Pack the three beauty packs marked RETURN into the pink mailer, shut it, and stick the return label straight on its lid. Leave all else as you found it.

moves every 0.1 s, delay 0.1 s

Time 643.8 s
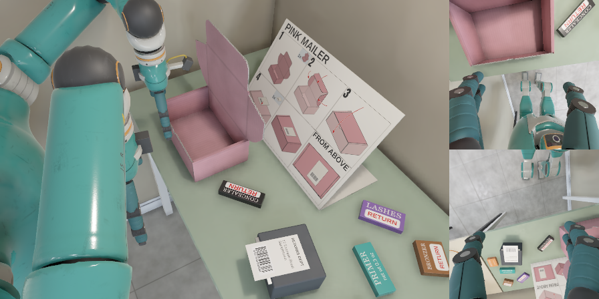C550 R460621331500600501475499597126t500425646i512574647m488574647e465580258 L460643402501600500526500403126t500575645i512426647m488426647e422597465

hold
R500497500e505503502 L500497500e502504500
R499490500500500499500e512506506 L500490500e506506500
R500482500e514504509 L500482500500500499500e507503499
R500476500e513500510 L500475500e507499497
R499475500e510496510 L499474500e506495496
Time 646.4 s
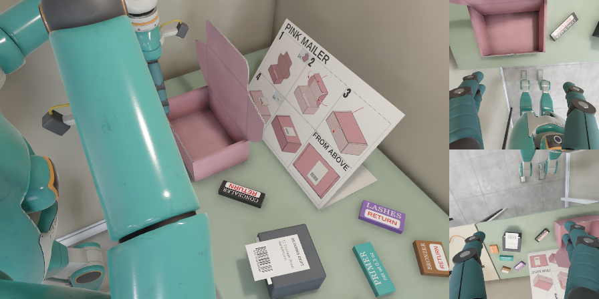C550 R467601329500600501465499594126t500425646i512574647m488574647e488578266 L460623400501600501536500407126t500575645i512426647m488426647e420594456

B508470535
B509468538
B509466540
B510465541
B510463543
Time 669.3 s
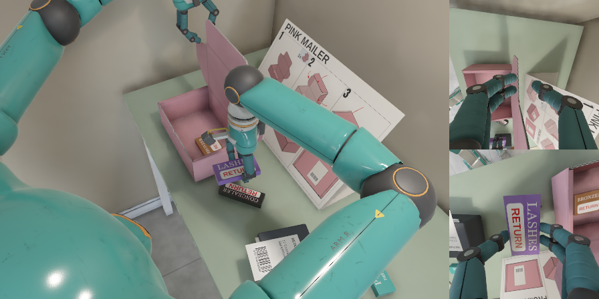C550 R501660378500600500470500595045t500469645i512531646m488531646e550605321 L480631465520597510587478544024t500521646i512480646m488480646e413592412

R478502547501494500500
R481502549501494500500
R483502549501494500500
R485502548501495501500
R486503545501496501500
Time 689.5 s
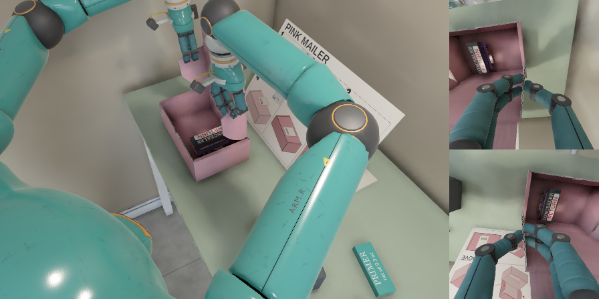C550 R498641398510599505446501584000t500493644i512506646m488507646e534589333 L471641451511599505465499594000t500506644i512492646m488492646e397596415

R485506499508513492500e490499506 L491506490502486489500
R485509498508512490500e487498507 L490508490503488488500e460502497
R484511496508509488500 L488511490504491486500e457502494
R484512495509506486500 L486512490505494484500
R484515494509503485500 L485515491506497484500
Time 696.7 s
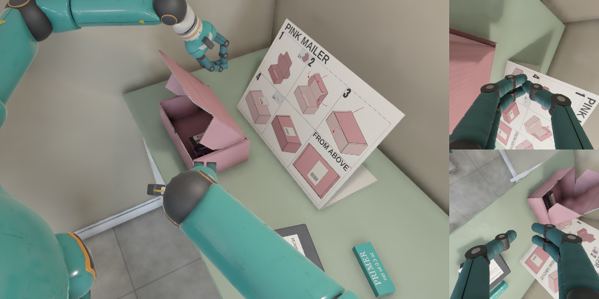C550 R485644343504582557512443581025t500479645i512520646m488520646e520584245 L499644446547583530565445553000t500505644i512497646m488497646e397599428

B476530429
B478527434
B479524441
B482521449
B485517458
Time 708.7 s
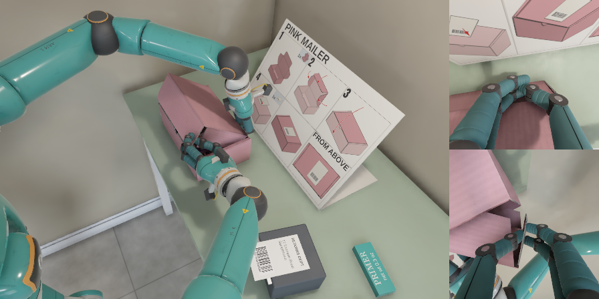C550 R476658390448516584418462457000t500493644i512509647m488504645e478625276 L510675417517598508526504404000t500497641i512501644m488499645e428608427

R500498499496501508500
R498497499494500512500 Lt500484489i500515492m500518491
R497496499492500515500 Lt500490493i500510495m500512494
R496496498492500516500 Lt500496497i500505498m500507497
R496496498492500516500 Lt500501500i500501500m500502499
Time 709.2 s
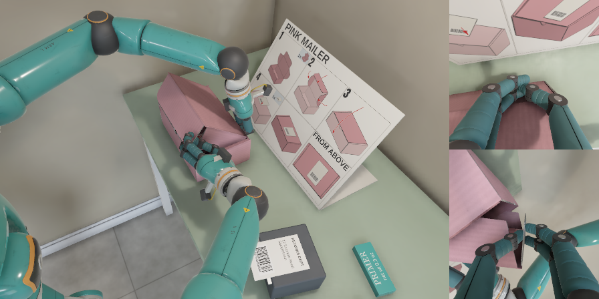C550 R475657389446515583428442463000t500493644i512508646m488505646e478624276 L510675417517598508526504404000t500499641i512501644m488499645e428608427

R497496498491500516500 Lt500506502i500496502m500498501
R497495498491500516500 Lm500498501
R497494499492501516500 Lt500505501m500498501
R497494499492501516500 Lt500505501i500497501
R498493499492500516500 Li500496501
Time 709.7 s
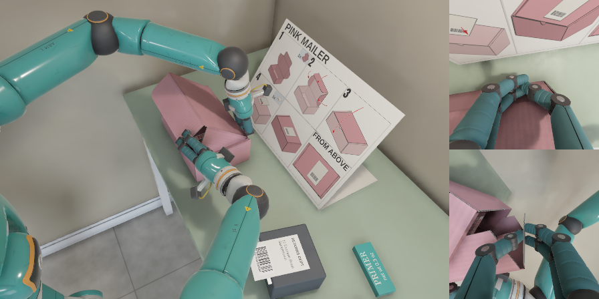C550 R473654388442510581449418474000t500493644i512507646m488506646e478622276 L510675416517598508526504404000t500502642i512499646m488497646e428608427

R498492499492500516500
R499491499492500516500 Lt500505502
R499490499492500515500 Lm500498501
R499492500494500511500 Li500495502
R500495500496500508500t500522487i500479489m500483491
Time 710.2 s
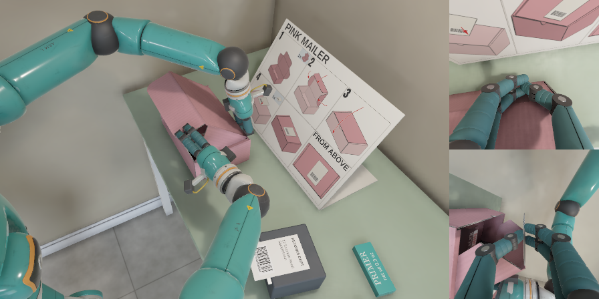C550 R472649388440505580476404488000t500493644i512507646m488506646e479620277 L510675417517598508526504404000t500503641i512499645m488497646e428608427

R500498500t500508497i500493497m500494498
R500499500499500501500t500499500i500501500m500501500 Lt500505501
Rt500498500i500502500m500502500 Lt500506501i500495502
Rt500497500i500503500m500503500
Rt500497500i500504500m500504500 Lm500498500
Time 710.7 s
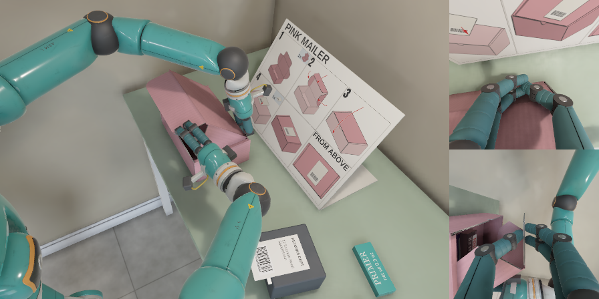C550 R472648388440504580481402491002t500490645i512509647m488509646e479620277 L510675416517598508526504404000t500506641i512496647m488496647e428608427

Rt500494500i500506500m500506500 Lt500495499i500503498m500504498
Rt500496500i500504500 Lt500482491i500514492m500514492
Rt500497500 Lt500472483i500523486m500523486
Lt500477485i500520488m500520488
R500500499t500495500i500504500m500505500 Lt500486491i500513493m500513492
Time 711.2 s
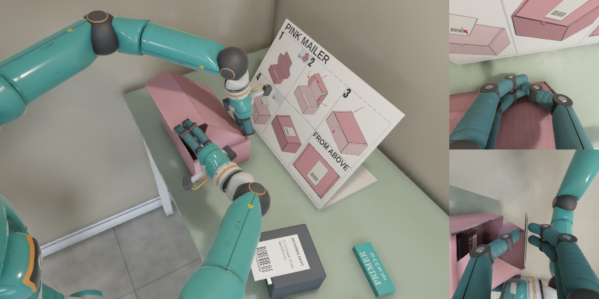C550 R472648388440504580481402491013t500485645i512515647m488514646e479620277 L510675417517598508526504404000t500499639i512500644m488500644e428608427

R505500490498504501500t500487501i500513500m500513500 Lt500493495i500508496m500508496
R510499481496508503500t500485500i500514500m500514500e515489469 Lt500498499i500503499m500503499
R509493481495511504500t500489500 Lt500504502i500498502m500498502
R505488489493513504500 Lt500507503i500495503m500495502
R502483495492514505500
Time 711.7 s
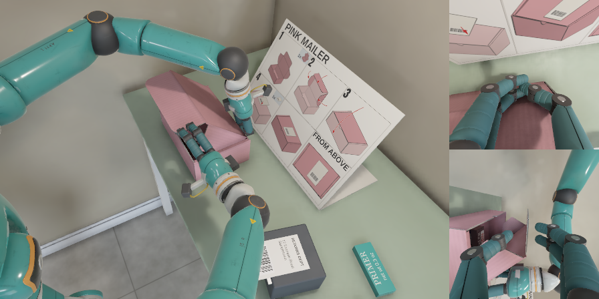C550 R476646382451507587485401499041t500470645i512528647m488528646e485614262 L510675416517598508526504404000t500502640i512498646m488498646e428608427

R500482499492514505500 Lm500497501
R500482500493514505500
R500481500493514505500 Lt500497499i500504498m500503499
R500482500492514505500 Lt500484491i500515492m500514493
R500481501492515505500 Lt500473482i500523485m500523486
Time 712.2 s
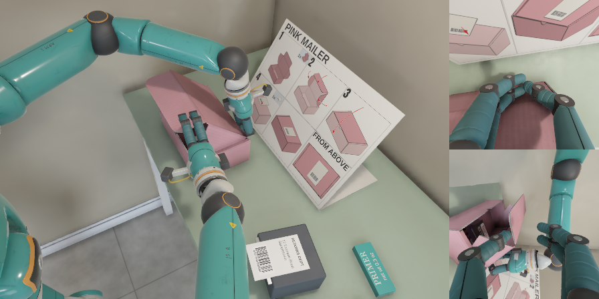C550 R477637381475516595497401516043t500470645i512529647m488529646e487604253 L510675417517598508526503404000t500505642i512496646m488496646e428608427

R500482500492515505500 Lt500477484i500520487m500520487
R500483501492514504500 Lt500486491i500513492m500513492
R499486504492514505500 Lt500493496i500507497m500507497
R497490508492515505500 Lt500498499i500503499m500502499
R496495512492515505500 Lt500504502i500498502m500498502
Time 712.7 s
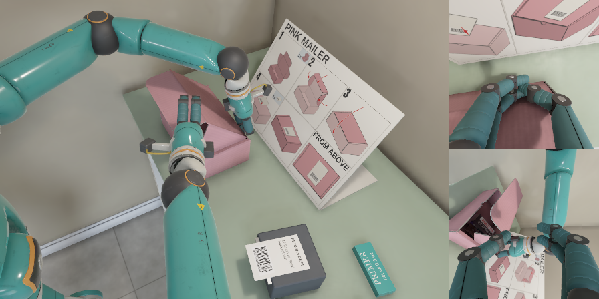C550 R477628383499530595513405529043t500470645i512529647m488529646e486598254 L510675416517598508526504404000t500500639i512500644m488500644e428608427

R497497514493515505500 Lt500507503i500496502m500495502
R496498514493515504500 Li500496502m500496502
R496498514492514504500 Lt500506502
R496497514492514505500
R497498513493513505500
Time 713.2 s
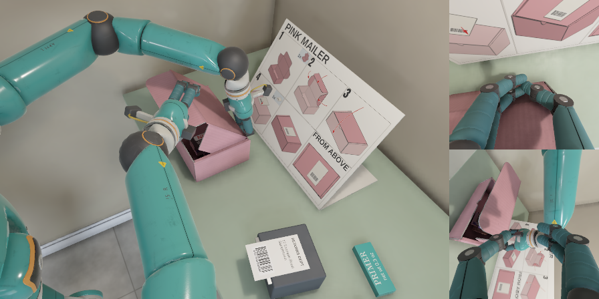C550 R476626390521544587531412537043t500470645i512529647m488529646e482593268 L510675417517598508526504404000t500506642i512495647m488495647e428608427

R498499510495511503500 Lt500489495i500509495m500509495
R498499507497507502500 Lt500477487i500519489m500519489
R499499503498504501500 Lt500472482i500523486m500523486
Lt500481488i500517490m500517490
Lt500490494i500510495m500510495
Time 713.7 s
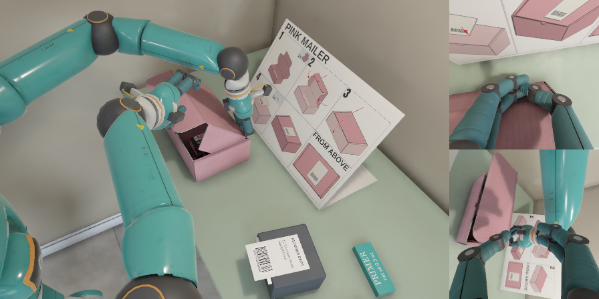C550 R475626394531551580541417538043t500470645i512529647m488529646e479590276 L510675417517598508526504404000t500499639i512500644m488500644e428608427

Lt500496497i500505498m500505498
R499502500 Lt500502500i500500501m500501500
R495509500 Lt500507503i500496503m500496503
R491517501 Lt500507503i500496502m500495502
R489520501500499500500 Lm500496502
R488520500e500511503 Li500497501
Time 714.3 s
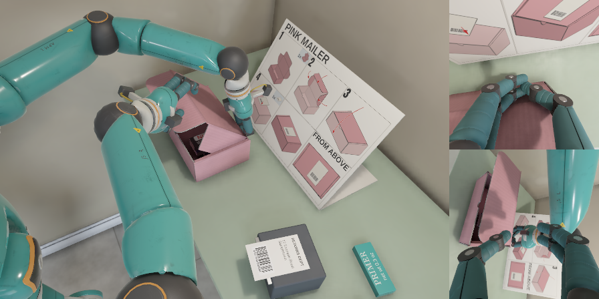C550 R472631394531551580540417538043t500470645i512529647m488529646e479595277 L510675417517598508526504404000t500504641i512497646m488497646e428608427

R492518499e500509502
R495515499 Lt500489495i500509496m500509495
R496514499 Lt500477487i500519489m500519489
R498513499 Lt500473481i500523485m500523485
R500512500t500498501 Lt500481488i500516490m500517490
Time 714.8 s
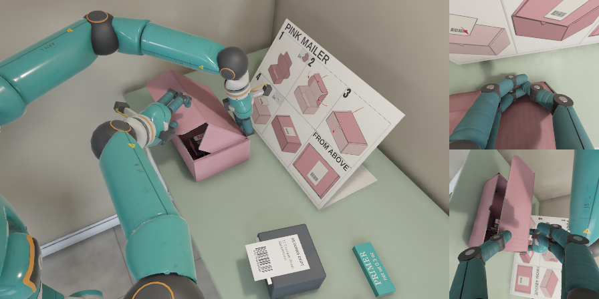C550 R469640394531551580540417538042t500471645i512529647m488529646e480600278 L510675417517598508526504404000t500500640i512499645m488499645e428608427

R501512500 Lt500490494i500510495m500510495
R503512501500500501500 Lt500496497i500505498m500505498
R505512502499500502500t500497501 Lt500501501i500500501m500500501
R506511503 Lt500507503i500496503m500496503
R507509504499500501500 Lt500507503i500495502m500496502
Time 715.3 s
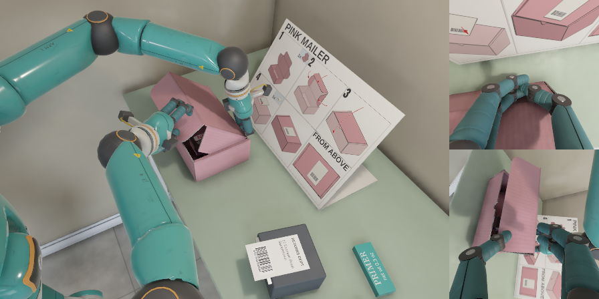C550 R470646394530553580542418539042t500470646i512529647m488529646e480605278 L510675417517598508526504404000t500501640i512499645m488499645e428608427

R508508504499500502500e499500503
R508508505499500503500e499499503 Lm500497501
R507507504498500503500 Lt500503501
R506505503498500503500t500498500 Lt500492496i500508496m500507496
R508506503498501504500 Lt500482491i500516492m500515492
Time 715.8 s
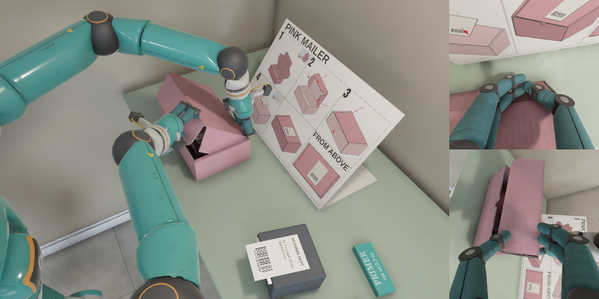C550 R473650396527556579545421541043t500469646i512529647m488529646e479604279 L510675417517598508526504404000t500507642i512495647m488495647e428609427

R508506504498501504500m500500501 Lt500475484i500522487m500522486
R509507503497501504500 Lt500476484i500522487m500524486
R510508503497501504500t500501500 Lt500479486
R506504503498500504500t500503499i500498499
R504503502498500504500t500507499i500495499m500496499 Li500520488
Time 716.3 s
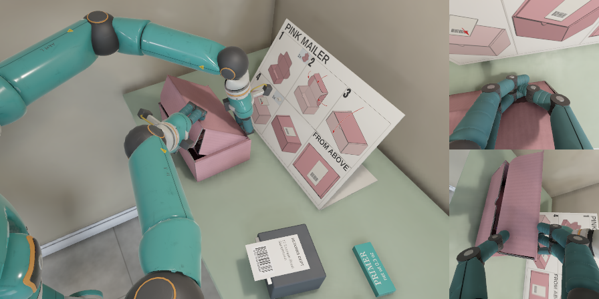C550 R476652397523561576551426543047t500467646i512530647m488530647e479603281 L510675417517598508526504404000t500498639i512500644m488499644e428609427

R504504502498500503500 Lt500480487
R504504502498500503500t500508499i500493499m500496499
R504503502498500503500t500508498i500493499m500495499 Lt500479487i500521488m500522487
R504503502498500503500
R504504502498500504500t500505499i500495500m500497500e498496503 Lt500485489i500517490m500518490
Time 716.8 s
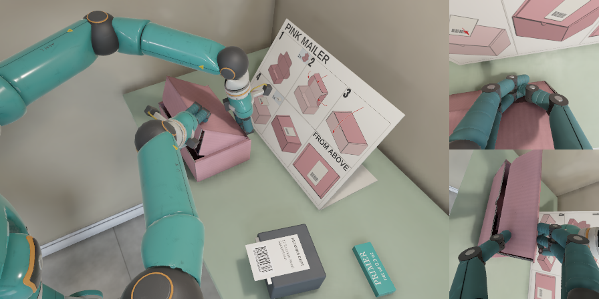C550 R477653398519565574556431546039t500471645i512527646m488527646e478603282 L510675417517598508526504404000t500497640i512500645m488499645e428609427

R503504502498500503500t500502500i500497500m500499500 Lt500493495i500510495m500511495
Rt500501500i500499500m500500501 Lt500498498i500505497m500506497
R502502501499500500500t500501500m500501500 Lt500501500i500502499m500503499
Rt500501500i500501500 Lt500506503i500498501m500499501
R501501501500500500500t500500501 Lt500507503i500498501m500498501
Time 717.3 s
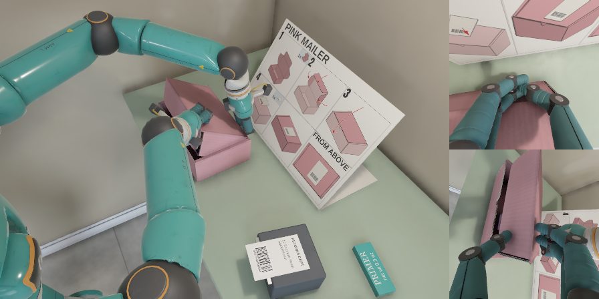C550 R478654399516567572559435548039t500471645i512526646m488527646e477602283 L510675417517598508526503404000t500499641i512498646m488498646e428609427

R501502500t500499500m500501500 Lt500506502i500498501
R502507499 Lt500506502
R501512499
R500514498t500501500 Lt500499500i500503498m500504498
R498513497499500501500t500500501i500501500 Lt500488494i500512493m500513493
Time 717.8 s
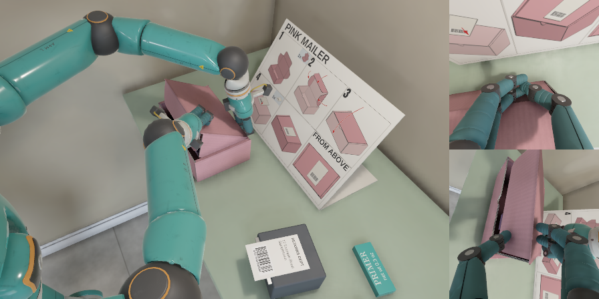C550 R478657398516567572559435548041t500470645i512527646m488528646e478604283 L510675417517598508526503404000t500501641i512498646m488497647e428609427

R497511497498500503500t500499500i500502500m500501500 Lt500478485i500521486m500522486
R497509497497500505500 Lt500478485i500522487m500523486
R497507497496500506500t500499500i500503500m500501500
R496506498496500507500t500498500i500503500m500502500 Li500520488m500521487
R496506498496500507500i500503500
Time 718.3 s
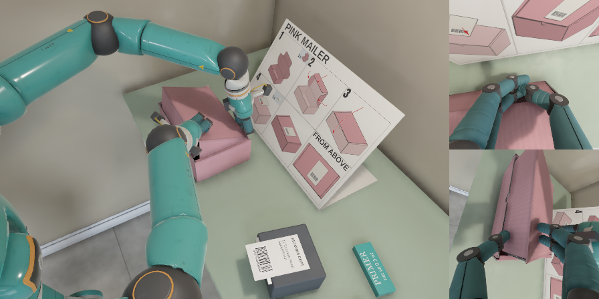C550 R476662397510571569564442550047t500468645i512530646m488533646e477606283 L510675417517598508526504404000t500497639i512501644m488500645e428609427

R496506498496500507500e498501503 Lt500480486m500521487
R495509497495500508500i500501500m500497500e498502503 Lt500482488i500518490m500519489
R494511497496500507500 Lt500487492i500513493m500514492
R494515498497499505500m500495500 Lt500493495i500509495m500509495
R495517498498499503500m500494499 Lt500498499i500504498m500504498
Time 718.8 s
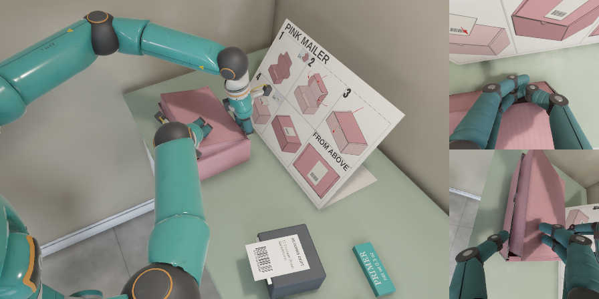C550 R474666396501576565571453553051t500466645i512532646m488536646e477608284 L510675416517598508526503404000t500497640i512500645m488500645e428609427

R496516498m500494499 Lt500504501i500499500m500500501
R497513499499500501500m500493499 Lt500508503i500496502m500497502
R498508500m500493499
R498502499t500504500i500496500m500494500 L500498500
R499489494t500512500i500489500m500488500 L501487501m500498500
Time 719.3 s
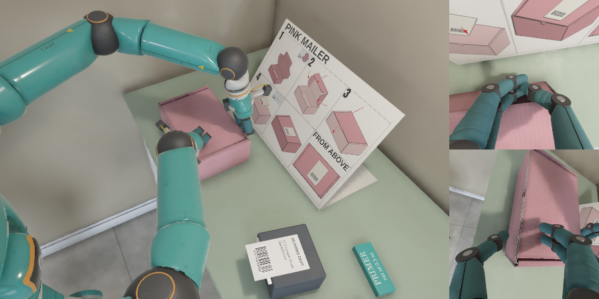C550 R473672395500577564571455554050t500466645i512532646m488535646e476611284 L510675416517598508526504404000t500501640i512498646m488498647e428608427

R502478488500501500500i500489500 L502475502500499500500
R510474479502504495500t500510500i500491500m500489500e512475478 L500466505500496500500t500506502
R518479473504507491500t500508498i500495499m500495499 L495466508499493501500i500497501m500498501
R520487474505509489500t500502500i500498500m500499500 L489478512498488502500
R518494478506510487500t500505499i500497500m500497500 L485492515498484502500m500497501
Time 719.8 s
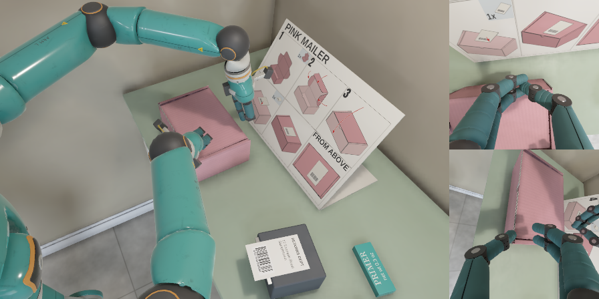C550 R478661385512574566571447547023t500481645i512520646m488521646e482602272 L509660419516598509534503406000t500501640i512498646m488498646e426602429

R515497481507511487500t500513495i500490497m500490497 L483499516497483501500
R514497482507511487500t500501500i500499500m500499500 L483499516497483501500t500505502
R513497482507511487500t500495502i500502501m500501501 L483498516497483502500m500499500
R513498480507512487500 L482498516497483502500t500496499i500504498m500505498
R512500474506512487500 L482499516498483501500t500483491i500515492m500515492
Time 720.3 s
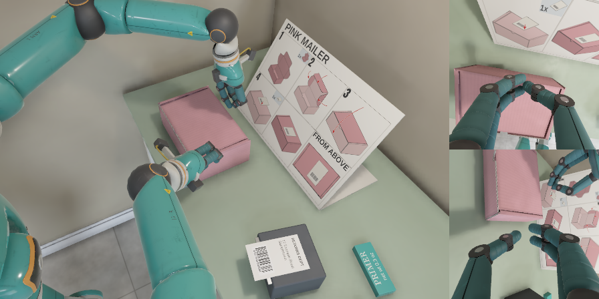C550 R487659374542559569562426525018t500483645i512517646m488518646e485609263 L500658428511599508563499422000t500507642i512495647m488495647e419600433

R511501468505511486500e503515483 L483499515498483501500t500473483i500523486m500523486
R511504459504510486500e503512478 L483498516497483502500t500476484
R512506453502509487500e503511472 L483498516497483502500t500485491i500514492m500514492
R509508450500507488500e502511469 L482498516497482502500t500492495i500508496m500508496
R506509449499506489500e501510468 L482498516498483501500t500498499i500503499m500503499
